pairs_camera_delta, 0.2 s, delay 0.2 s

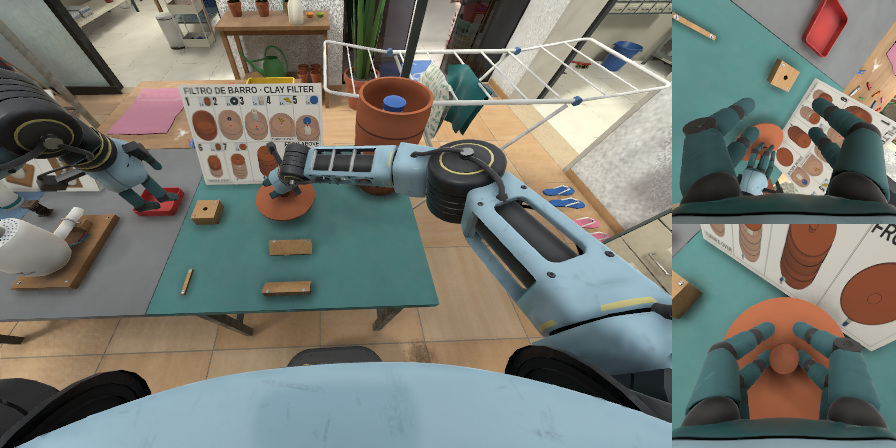R -166 -118 672, -39 3 92, 78 -52 35, 18, tips 18 -17 131, 19 17 131, -19 19 132, -19 -19 132. L -370 -80 457, -15 16 98, -50 -86 7, 58, tips 19 37 131, 19 -38 131, -19 -37 131, -19 37 131. Base. Camera 589, 0 -55 -83

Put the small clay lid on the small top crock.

R: position x=+42 y=-81 z=-92 rotation rx=-2.0 ry=+3.8 rz=+4.7 grip=+1 thumb thumb_x=+0 thumb_y=+0 thumb_z=+0 index index_x=+0 index_y=+0 index_z=+0 middle middle_x=+0 middle_y=-7 middle_z=-3 ring ring_x=+0 ring_y=+8 ring_z=-3 | L: position x=+0 y=+0 z=+0 grip=+1 thumb thumb_x=+0 thumb_y=+0 thumb_z=+0 index index_x=+0 index_y=-1 index_z=+0 middle middle_x=+0 middle_y=-1 middle_z=+0 ring ring_x=+0 ring_y=+1 ring_z=+0 | base forward=+0 left=+0 turn_left=+0.0
